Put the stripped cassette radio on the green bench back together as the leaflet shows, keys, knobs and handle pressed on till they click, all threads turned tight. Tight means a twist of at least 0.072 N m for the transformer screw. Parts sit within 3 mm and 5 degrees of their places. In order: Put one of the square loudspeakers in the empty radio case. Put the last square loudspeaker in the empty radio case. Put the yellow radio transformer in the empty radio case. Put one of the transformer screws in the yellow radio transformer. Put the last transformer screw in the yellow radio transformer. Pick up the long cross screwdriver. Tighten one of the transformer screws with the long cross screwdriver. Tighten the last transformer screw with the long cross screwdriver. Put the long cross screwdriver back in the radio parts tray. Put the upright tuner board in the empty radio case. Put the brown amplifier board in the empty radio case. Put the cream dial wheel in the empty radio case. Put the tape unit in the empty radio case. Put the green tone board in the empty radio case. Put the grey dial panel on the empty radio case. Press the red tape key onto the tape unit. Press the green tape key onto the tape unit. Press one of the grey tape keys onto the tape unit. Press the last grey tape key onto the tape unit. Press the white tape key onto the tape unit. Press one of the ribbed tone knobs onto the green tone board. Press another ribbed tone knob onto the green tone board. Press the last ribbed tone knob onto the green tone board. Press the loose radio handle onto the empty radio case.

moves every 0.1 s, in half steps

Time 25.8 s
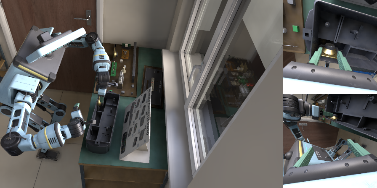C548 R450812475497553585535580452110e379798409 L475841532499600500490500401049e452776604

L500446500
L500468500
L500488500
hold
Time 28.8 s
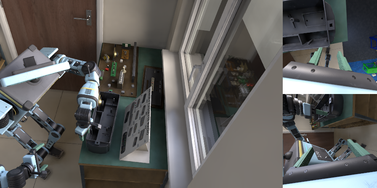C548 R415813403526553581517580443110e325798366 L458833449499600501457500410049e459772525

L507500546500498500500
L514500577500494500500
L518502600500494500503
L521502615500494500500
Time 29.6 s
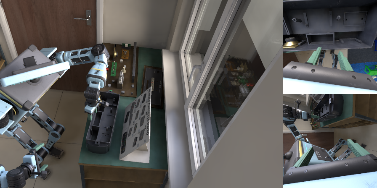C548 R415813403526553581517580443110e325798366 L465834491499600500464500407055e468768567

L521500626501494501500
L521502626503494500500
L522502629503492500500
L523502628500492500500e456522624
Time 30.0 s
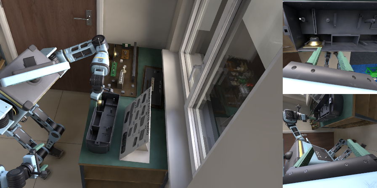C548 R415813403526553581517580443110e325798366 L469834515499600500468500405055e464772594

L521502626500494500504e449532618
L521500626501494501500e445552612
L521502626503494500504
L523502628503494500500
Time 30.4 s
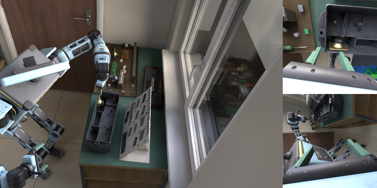C548 R415812403526553581517580443110e325798366 L474834545499600500474500403060e452781619

L522502629503492500500
L523502628500492500500
L523502628500494500503
L523502628503494500500
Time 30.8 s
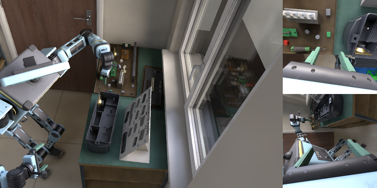C548 R415813403526553581517580443110e325798366 L479835573499600499479499402063e435793635

L523502628503492500500
L523502628501492499500
L523502630500494500503
L523500630501494501500
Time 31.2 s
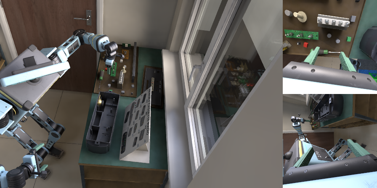C548 R415813403526553581517580443110e325798366 L483835600500600499484499401066e422800642

L523500630503492500500
L522502629501492499500
L522502629501494499503
L523502628503494500500
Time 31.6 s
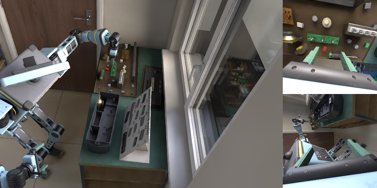C548 R415812403526553581517580443110e325798366 L488836628500600499489499401069e415802644

L524500629503492500500
L524500629501492499500e517494493
L521502626501494499500e528492490
L521500618503494500500e539486486
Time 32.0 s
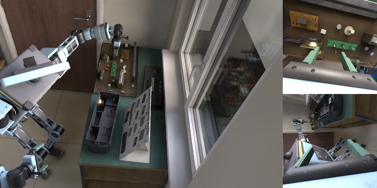C548 R415813403526553581516580443110e325798366 L492836655500600499495499400069e419801643

L519500605503494500503
L514502580
L510506555503498500500
L507514531
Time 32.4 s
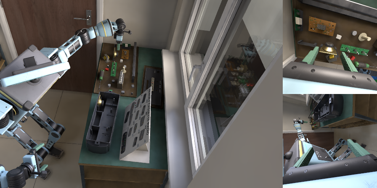C548 R415812403526553581517580443110e325798366 L495837673500600499498499400072e428797640

L504520514501498499500
L503514505
hold
hold
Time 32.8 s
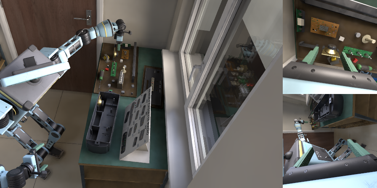C548 R415812403526553581517580443110e325798366 L496840675500600500499500400072e428797639

L501500499
hold
hold
L496508496500500500494
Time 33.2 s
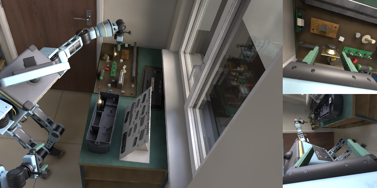C548 R415813403526553581517580443110e325798366 L496840675500600500499500400072e428797639

L492516491500500500484
L488522487
L486528485
L491534492
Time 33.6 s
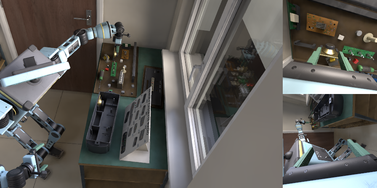C548 R415813403526553581517580443110e325798366 L493846672500600500499500400056e423799642

L496538496
L499538499
L500538500
L500538500
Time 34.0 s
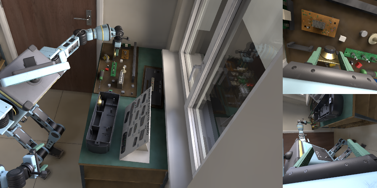C548 R415813403526553581517580443110e325798366 L493854672500600500499500400056e422800642

L500536500
L500532500
L500524500
L500514500
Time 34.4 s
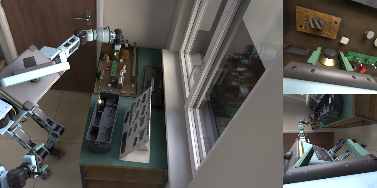C548 R415813403526553581516580443110e325798366 L493861672500600500499500400056e422801642

hold
L500500500
L500500500500500500477
hold
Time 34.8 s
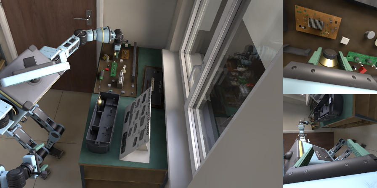C548 R415813403526553581517580443110e325798366 L493861672500600500499500400045e422801642

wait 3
L500500500500500500492
hold
hold
L500482500
L500462500
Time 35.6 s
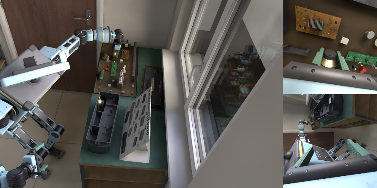C548 R415813403526553581516580443110e325798366 L493859672500600500499500400039e422800642

L500446500
L500440497
L498438487
L499442475
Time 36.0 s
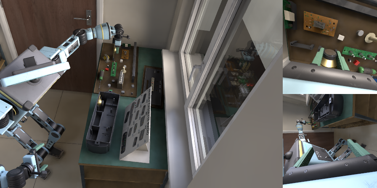C548 R415813403526553581516580443110e325798366 L493847671500600500499500400039e421799642

Re500498500 L496452459e490506505
L495464439
L494472414499502501500
L488478393
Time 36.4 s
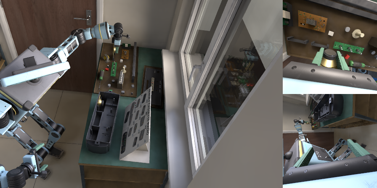C548 R415813403526553581516580443110e325798366 L492838658500600500498500400039e418801644

L489478380499502501500
L487478376499502501500e497504500
L487478373499502501500e507500495
L487476373499502501500e518496492
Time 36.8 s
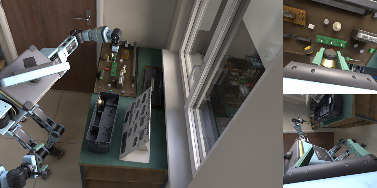C548 R415813403526553581516580443110e325798366 L489834632500600501497501400039e416802644

L487476373
L487478376499502501500
L487478373
L488478372497502503500
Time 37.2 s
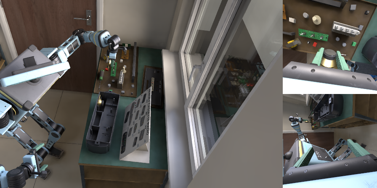C548 R415813403526553581516580443110e325798366 L486828605500600501496501400039e423798642

L488480372
L488482372499502501500
L487486370e566466457
L486490372499502501500e567458449
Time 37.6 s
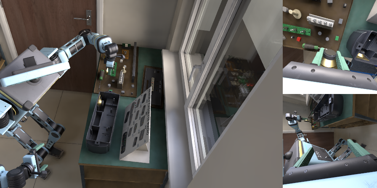C548 R415813403526553581516580443110e325798366 L483825578500600501495501400039e437792634

L486492372
L487496370
L487502370499502501500
L487504370
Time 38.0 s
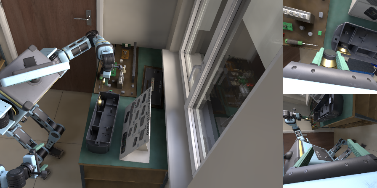C548 R415812403526553581517580442110e325798366 L480824550499600501494501400039e452784620

L487506370499502501500
L487510370e557470400
L487512370497502500500
L488512372497502500500
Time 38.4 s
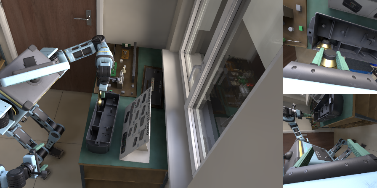C548 R415812403526553581517580442110e325798366 L477825523499600501492501400039e464778598

L487514373
L487514373
L487512370499502501500e518492374
L487512370e509494376
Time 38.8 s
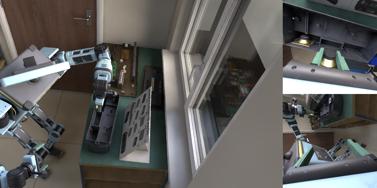C548 R415813403526553581516580442110e325798366 L475828496498600501491501400039e471776572

L487512373499502499500e500502377
L487514379499502499500e492508383
L490516397e487510397
L493518418e486512420
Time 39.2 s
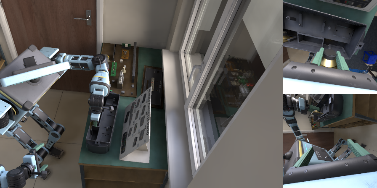C548 R415813403526553581516580443110e325798366 L472831470498600501490501401039e470777547

L495528442e488514447
L496540462
L499544480
L501538493
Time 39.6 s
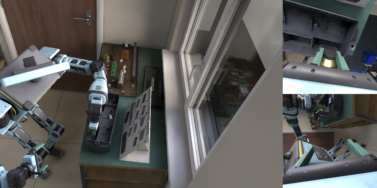C548 R415813403526553581516580443110e325798366 L471839461498600501490500400039e468781538

L500522497
L499506499500502500500
hold
hold
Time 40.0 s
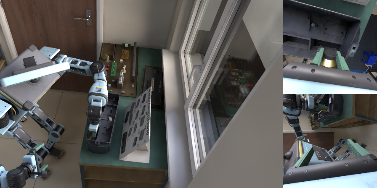C548 R415813403526553581517580443110e325798366 L471842461498600501489500401039e468783538

hold
L499502501
L495504503
L492504503
L490504505
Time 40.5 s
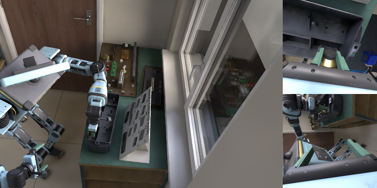C548 R415813403526553581516580443110e325798366 L470842462498600500489500401039e468783538

L492504503
L493506502
L497506500
L500508500
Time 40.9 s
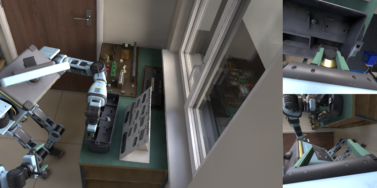C548 R415813403526553581516580443110e325798366 L469844462498600500489500401039e469783539

L500508500
L499508501
L499508501
L500510500
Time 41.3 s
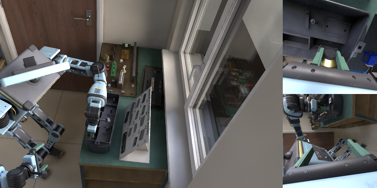C548 R415813403526553581516580443110e325798366 L468846462498600500489500401039e469784539

L500512500
L500512500
L500510500
L500510500
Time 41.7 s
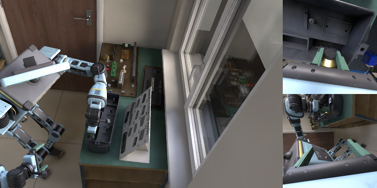C548 R415813403526553581516580443110e325798366 L469848462498600500489500401039e469786539

L500510500
L500510500
L500510500
L500510500
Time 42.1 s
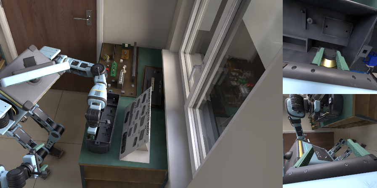C548 R415813403526553581516580443110e325798366 L469851462498600500489500401039e469787538

L500510500
L500510500
L500510500
L500510500
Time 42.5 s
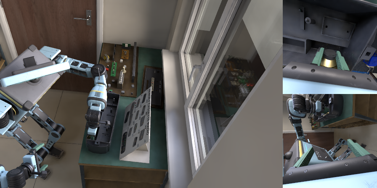C548 R415813403526553581516580443110e325798366 L469853462498600500489500401039e469788538

L500512500
L500512500
L500510500
L500510500
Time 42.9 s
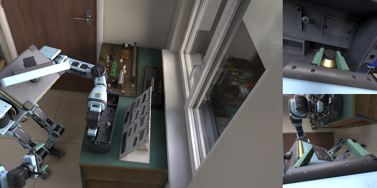C548 R415813403526553581516580443110e325798366 L469856462498600500489500401039e469790538

L500510500
L500508500
L500506500
L500508500
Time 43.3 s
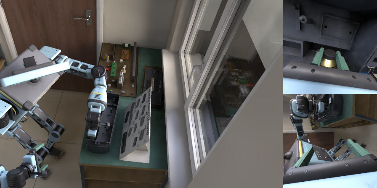C548 R415813403526553581517580443110e325798366 L469858462498600500489500401039e470791538

hold
L500506500
L500506500500500500500
hold
hold
L500500500
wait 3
L500500500500500500510
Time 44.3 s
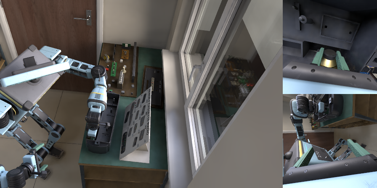C548 R415813403526553581516580443110e325798366 L469858462498600500489500401039e470791538

hold
hold
hold
L500494500
L500480500
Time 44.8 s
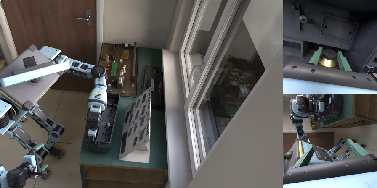C548 R415813403526553581517580443110e325798366 L469857462498600500489500401049e470791538

L500458503
L499432510
L500420518500498500500
L500426533500496500500
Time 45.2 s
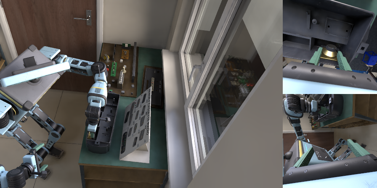C548 R415813403526553581517580443110e325798366 L469844464498600500490500401049e470784541

L501444547500496500503
L502460564500494500500
L502474582501492501500
L502486603501490501500
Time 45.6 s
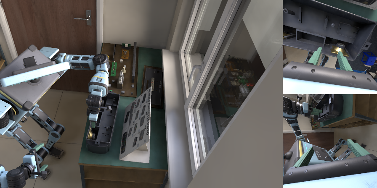C548 R415813403526553581517580443110e325798366 L469835478498600500494500400052e471779555

L501498616500488500503e501490616
L501504622500488500500
L501504625501488501500
L501506625501488501500
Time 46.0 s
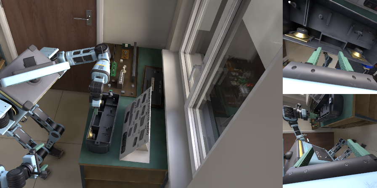C548 R415813403526552581517580443110e325798366 L469835504499600499503499400055e470779581

L501506625501490501504
L501504625501490501500
L503504626503488500500e446518615
L503504626501488499500e433522614
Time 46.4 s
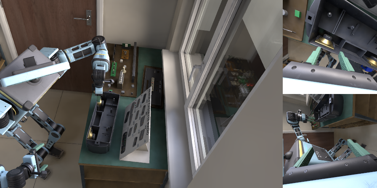C548 R415812403526553581517580443110e325798366 L470836531499600499512500401059e461783607

L501504625500488500504e424532609
L501506625501488501500e418534598
L501506625501488501500
L501504625501488501500
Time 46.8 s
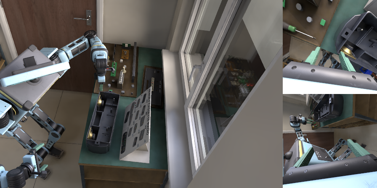C548 R415813403526553581517580443110e325798366 L470837558499600499521499402063e442790630

L501504625503490500503
L503504623501490499500
L503504626501488499500
L503504626501488501500
